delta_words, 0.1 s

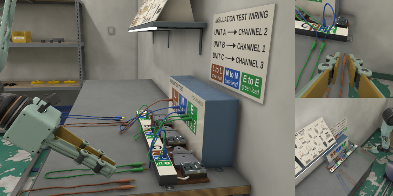R -106 332 604, 78 61 14, 18 0 -98, 20. Base. Camera 404, 0 24 97, 100 -1 0

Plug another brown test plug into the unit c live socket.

R left 2 down 15 near 5 tipaway 0 B500500500
